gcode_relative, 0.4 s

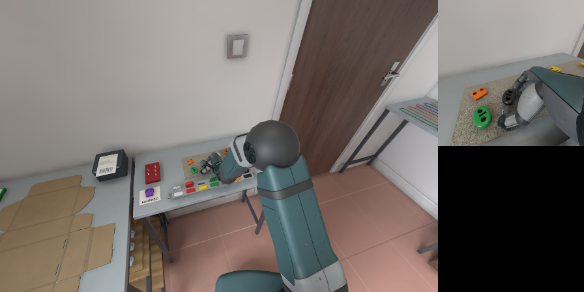R 582 325 2, 17 67 -72, 97 -24 0, 29, tips 16 17 107, 17 77 107, 6 44 70. Base. Head 7 44. Camera 22 183 683, 71 9 -69, 12 -99 0

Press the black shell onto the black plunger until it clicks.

G91 G1 X1.8 Y2.3 Z-0.4 A2.2 B-0.5 C-0.8 S29.0
M100 (index) -1.0 -0.1 0.0
M100 (middle) 0.0 0.0 3.4
